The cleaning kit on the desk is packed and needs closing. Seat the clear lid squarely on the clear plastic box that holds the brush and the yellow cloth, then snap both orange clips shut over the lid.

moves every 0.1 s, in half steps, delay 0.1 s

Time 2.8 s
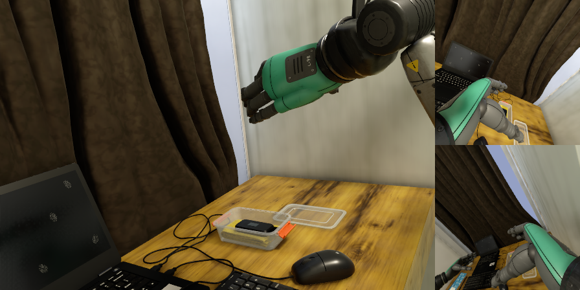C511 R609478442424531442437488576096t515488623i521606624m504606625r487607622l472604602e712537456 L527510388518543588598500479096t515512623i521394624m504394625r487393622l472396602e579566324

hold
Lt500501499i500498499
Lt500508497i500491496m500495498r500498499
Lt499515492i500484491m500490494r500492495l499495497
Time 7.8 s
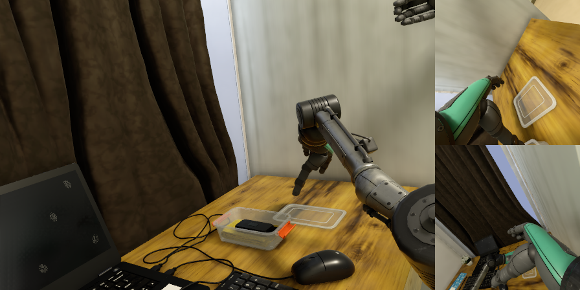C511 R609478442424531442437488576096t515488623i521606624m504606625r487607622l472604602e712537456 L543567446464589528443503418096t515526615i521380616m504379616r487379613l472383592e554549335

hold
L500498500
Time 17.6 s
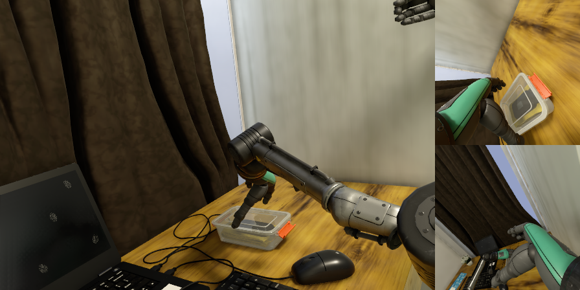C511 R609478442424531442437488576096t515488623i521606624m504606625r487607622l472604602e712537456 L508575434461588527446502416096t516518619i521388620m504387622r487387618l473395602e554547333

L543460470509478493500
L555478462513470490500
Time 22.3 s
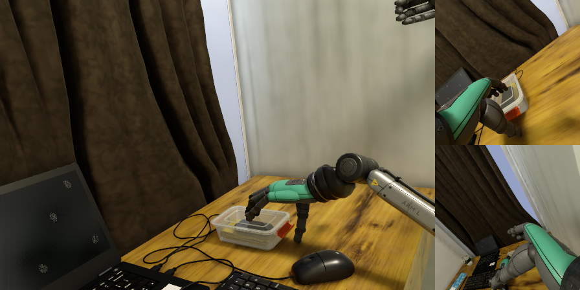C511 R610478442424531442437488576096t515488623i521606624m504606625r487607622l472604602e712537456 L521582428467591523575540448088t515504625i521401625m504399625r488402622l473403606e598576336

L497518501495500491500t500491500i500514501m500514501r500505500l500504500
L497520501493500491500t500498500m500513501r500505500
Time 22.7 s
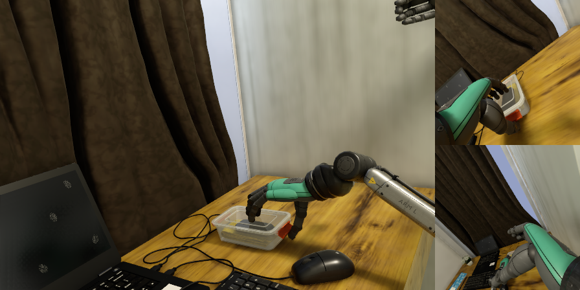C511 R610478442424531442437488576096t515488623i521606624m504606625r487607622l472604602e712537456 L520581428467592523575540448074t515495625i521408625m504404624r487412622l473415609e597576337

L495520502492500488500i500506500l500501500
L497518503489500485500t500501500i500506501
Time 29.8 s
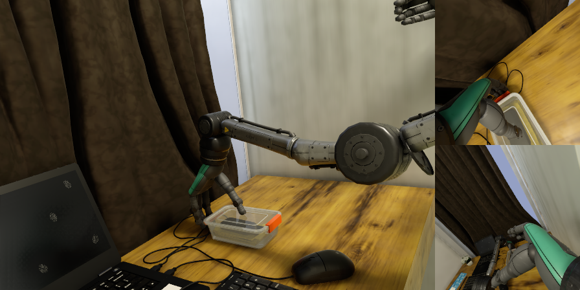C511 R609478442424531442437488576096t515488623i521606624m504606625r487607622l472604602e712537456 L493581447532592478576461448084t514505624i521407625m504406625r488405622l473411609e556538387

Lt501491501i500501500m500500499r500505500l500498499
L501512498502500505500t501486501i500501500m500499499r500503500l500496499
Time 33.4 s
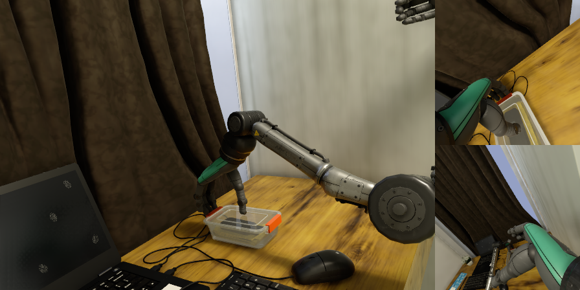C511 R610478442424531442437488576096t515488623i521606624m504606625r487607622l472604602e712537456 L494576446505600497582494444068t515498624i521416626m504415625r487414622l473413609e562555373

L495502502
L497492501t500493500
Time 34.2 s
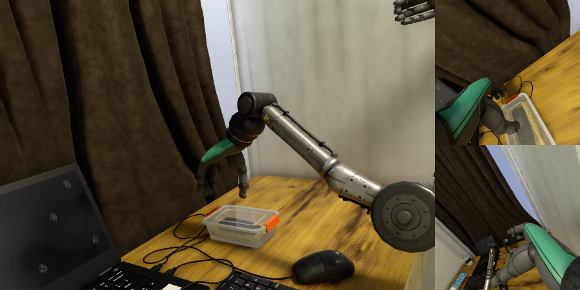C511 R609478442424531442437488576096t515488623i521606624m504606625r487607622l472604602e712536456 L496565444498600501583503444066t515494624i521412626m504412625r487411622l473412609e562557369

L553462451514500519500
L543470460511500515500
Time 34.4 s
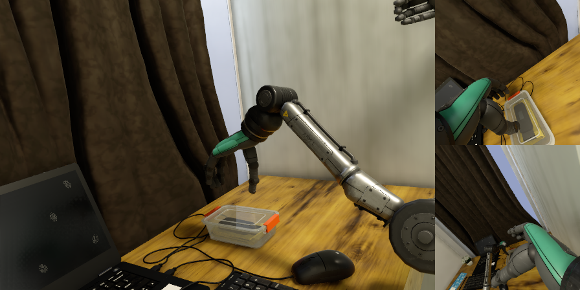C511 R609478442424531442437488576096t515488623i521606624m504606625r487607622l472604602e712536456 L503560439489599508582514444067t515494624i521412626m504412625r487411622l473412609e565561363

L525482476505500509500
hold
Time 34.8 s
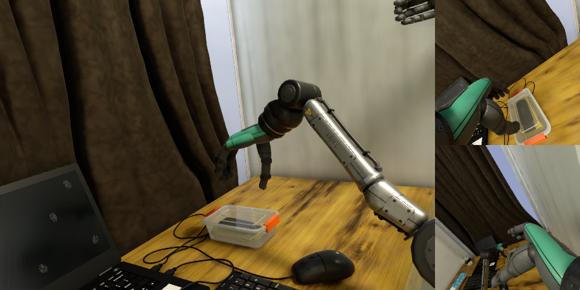C511 R609478442424531442437488576096t515488623i521606624m504606625r487607622l472604602e712537456 L507556435483598512581521445067t515494624i521412626m504412625r487411622l473412609e569565357

hold
hold
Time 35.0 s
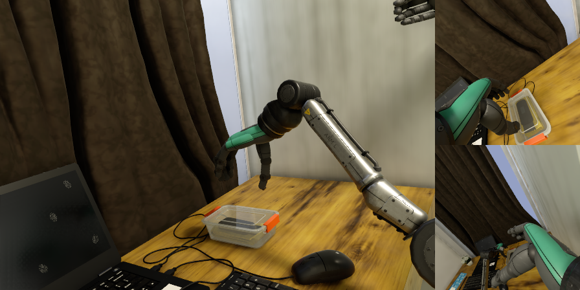C511 R609478442424531442437488576096t515488623i521606624m504606625r487607622l472604602e712537456 L507556435483598512581520445067t515494624i521412626m504412625r487411622l473412609e569565357

hold
hold
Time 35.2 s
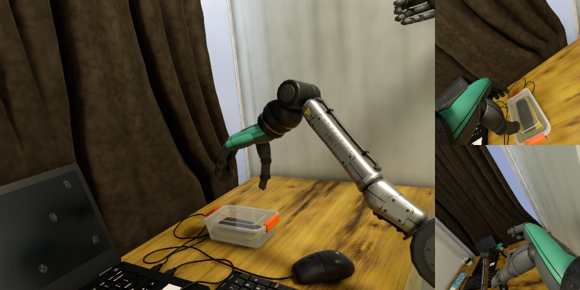C511 R609478442424531442437488576096t515488623i521606624m504606625r487607622l472604602e712537456 L507556435483598512581520445067t515494624i521412626m504412625r487411622l473412609e569565357

hold
hold
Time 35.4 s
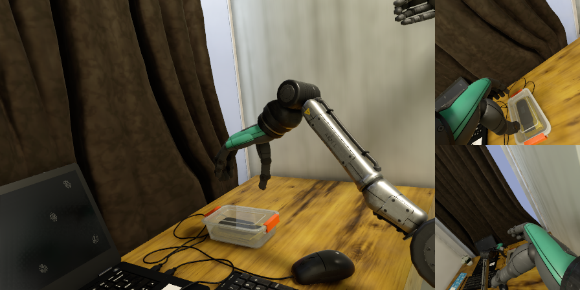C511 R609478442424531442437488576096t515488623i521606624m504606625r487607622l472604602e712537456 L507557435483598512581520445067t515494624i521412626m504412625r487411622l473412609e569565357

hold
hold
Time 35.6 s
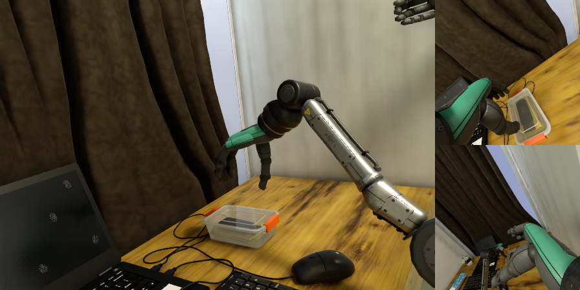C511 R609478442424531442437488576096t515488623i521606624m504606625r487607622l472604602e712537456 L507557435483598512581520445067t515494624i521412626m504412625r487411622l473412609e569565357

done
